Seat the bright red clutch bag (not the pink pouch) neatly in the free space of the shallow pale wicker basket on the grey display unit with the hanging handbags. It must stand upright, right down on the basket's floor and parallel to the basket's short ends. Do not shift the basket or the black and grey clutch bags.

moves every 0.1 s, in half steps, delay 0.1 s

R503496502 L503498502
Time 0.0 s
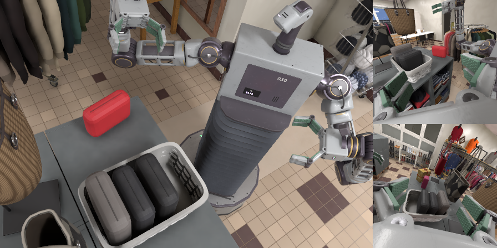C555 R487637399528527408406489469112e467717480 L607676363406525523518478596112e705747375

R501506506503502500500
R496520509507506498500
R485544514514514495500
R474568521523522492500
R469586524533532490500
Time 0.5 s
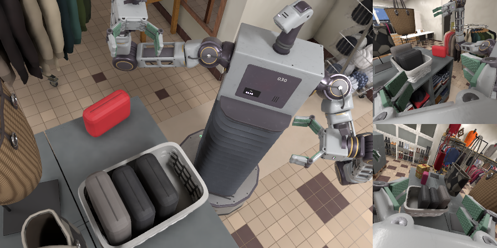C555 R483646402520535409403496477112e468723479 L607676363406525523518478596112e705747375

R467592528540540487500
R466592529541546488500
R466594529541550488500
R471582526534546491500
R478560519525536494500e505508524
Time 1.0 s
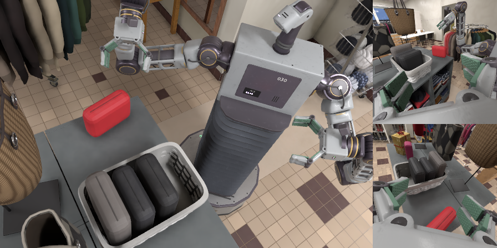C555 R474671408492563423402509518112e471730482 L607676363406525523518478596112e705747375

R482548517521532496500e504498535
R485546516518530496500e504492548
R485546516517528498500e506492549
R485548516517528498500e507496548
R484550515516530499500e509494549
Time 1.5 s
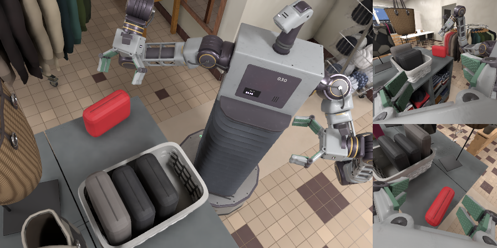C555 R469683412477574437410508543112e472730491 L607676363406525523518478596112e705747375

R482556517514532498500e511498548
R480568520516534499500e515506546
R478574523514534501500e521512546
R481562518509524502500e522510541
R490540513504512501500e515504536
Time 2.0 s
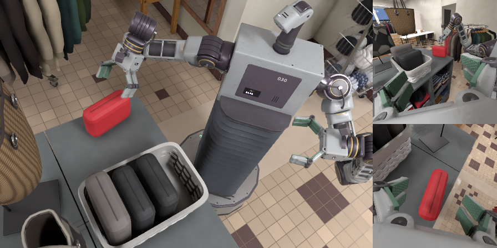C555 R463702417461581457427501568112e478732506 L607676363406525523518478596112e705747375

R497516508e507498520
hold
hold
hold
R503498502
hold
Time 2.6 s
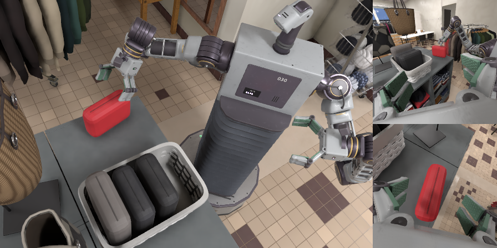C555 R462705417460582459428500570112e479732508 L607676363406525523518478596112e705747375

R503504500
R501514496e504496511
R497528490e510494527
R494542488e516488539
R494550488e518494539
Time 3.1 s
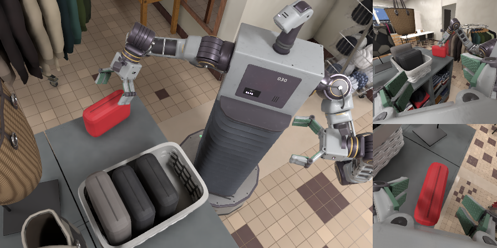C555 R461710416460582459428500570112e480732511 L607676363406525523518478596112e705747375

R493554490e520504530
R494544491
R495534494
R500518497
R502506501
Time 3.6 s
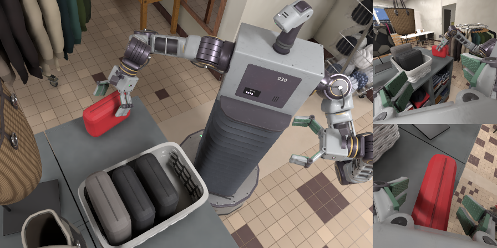C555 R459722413460582459428500570112e485734518 L607676363406525523518478596112e705747375

hold
hold
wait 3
R504492501
hold
R503494502
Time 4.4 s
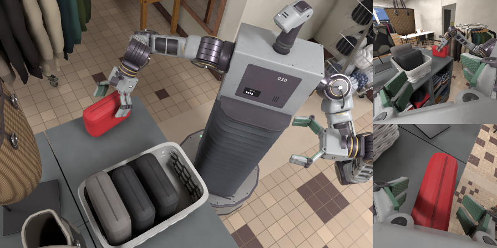C555 R459723413460582459428500570112e485734519 L607676363406525523518478596112e705747375

hold
hold
R503496502500500500460
R503496502500500500460
R503496502500500500460
R503496502500500500460
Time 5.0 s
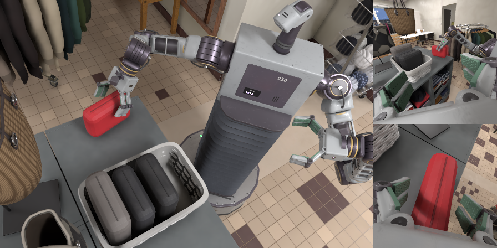C555 R459722413460582459428500570092e485734519 L607676363406525523518478596112e705747375

R503496502500500500460
hold
hold
hold
hold
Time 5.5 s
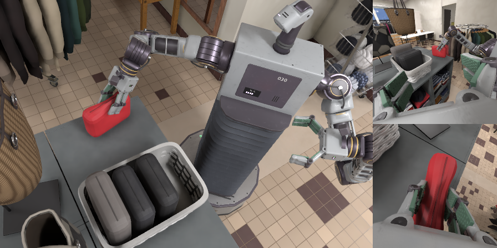C555 R459722413460582459428500570047e485734519 L607676363406525523518478596112e705747375

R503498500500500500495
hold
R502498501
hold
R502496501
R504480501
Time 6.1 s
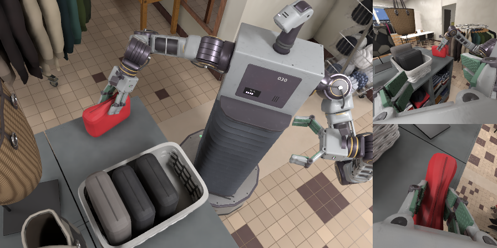C555 R459722413460582459428500570045e485734519 L607676363406525523518478596112e705747375

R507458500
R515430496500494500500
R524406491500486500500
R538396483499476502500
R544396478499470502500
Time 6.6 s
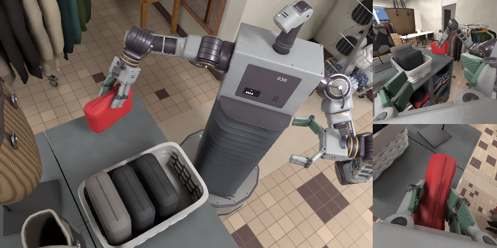C555 R462707411463582456424500565052e479728512 L607676363406525523518478596112e705747375

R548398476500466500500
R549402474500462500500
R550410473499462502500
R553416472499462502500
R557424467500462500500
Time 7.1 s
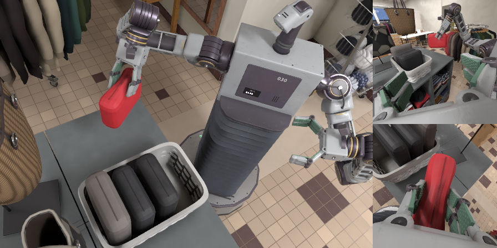C555 R476680403481582446406499533052e469708499 L607676363406525523518478596112e706747375

R558432463498462499500
R561442458497462500500
R565450456497462500500
R570460450498460499500
R572470444498460499500
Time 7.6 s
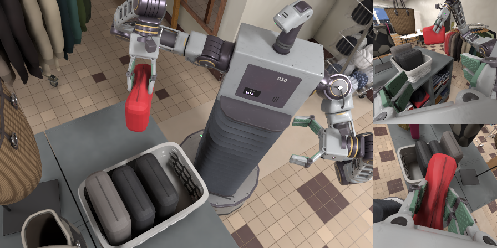C555 R492666391501582443400500499045e467690491 L607676363406525523518478596112e706747375

R573482439498462499500e502448464
R574490438497464500500e502456457
R577500430497462500500
R577508427498462499500
R570524423498464499500
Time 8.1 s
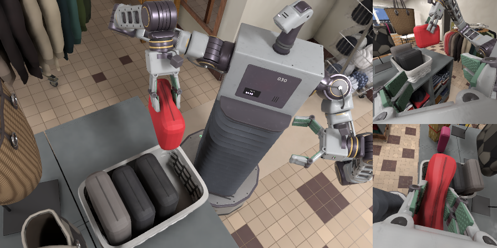C555 R512665373520582447407500464045e468677479 L607676363406525523518478596112e705747375

R560536423498468499500
R549550424498476499500
R537558430498484499500
R523550445
R515536464497498500500
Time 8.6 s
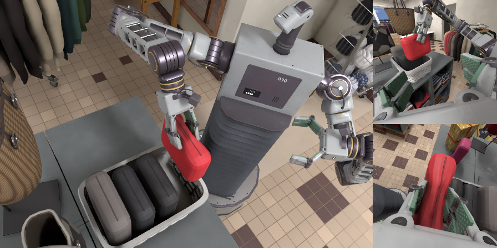C555 R523677354531582452415501447045e470671469 L607677363406525523518478596112e705747375

R508516483
hold
hold
hold
hold
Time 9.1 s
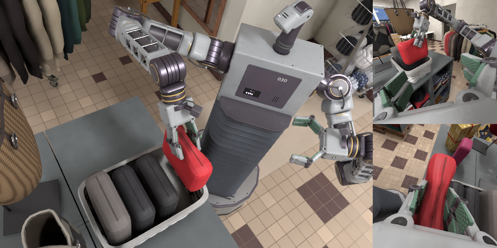C555 R524681351531581451415500447045e470670466 L607676363406525523518478596112e706747375

hold
R496506499e499508492
R489516494
R488530493
R491540496497502500500
R496554499
R500564503
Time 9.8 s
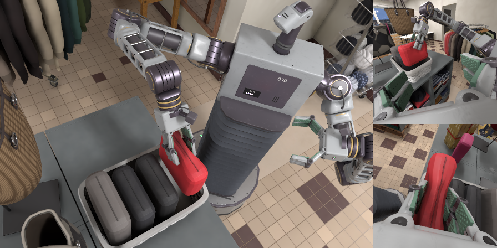C555 R521687349530581450415499447045e469674467 L607676363406525523518478596112e705747375

R502570504
R503574502
R503570502
R502562504
R502552504
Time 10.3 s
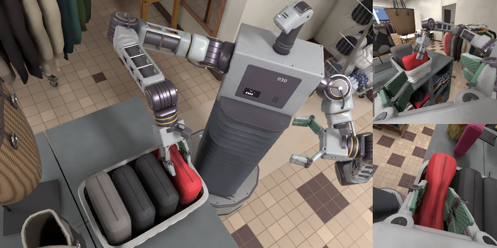C555 R521709349530581450415499447045e467681471 L607676363406525523518478596112e705747375

R502542504
R503528502500500500500
R503520502
R503510502
hold
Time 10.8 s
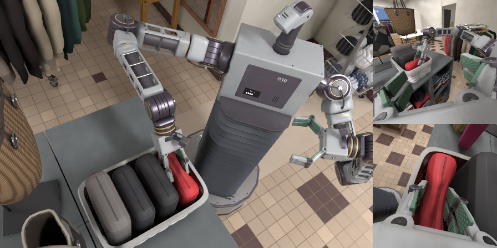C555 R521719349530581450415499447045e467683472 L607676363406525523518478596112e705747375

Re502492494
hold
hold
R502500501500500500518
R502502501
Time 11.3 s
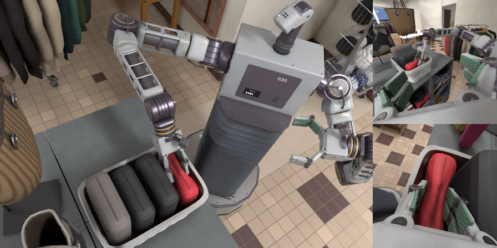C555 R521719349530581450415499447045e467682472 L607676363406525523518478596112e706747375

hold
hold
hold
hold
hold
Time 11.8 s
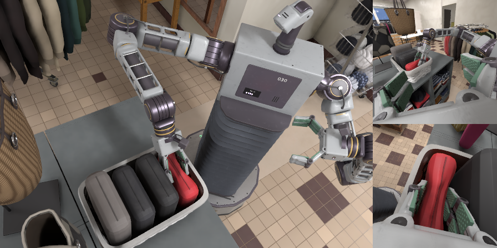C555 R521719349530581450415499447058e467682472 L607676363406525523518478596112e705747375

hold
hold
hold
R501482506
R500464507
R497444510
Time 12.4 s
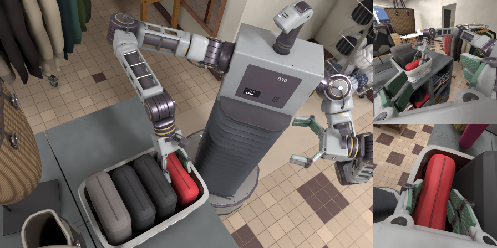C555 R521716350530581450415499447063e467682472 L607676363406525523518478596112e706747375

R495434514
R490420520
R488412526
R484406531
R484416531
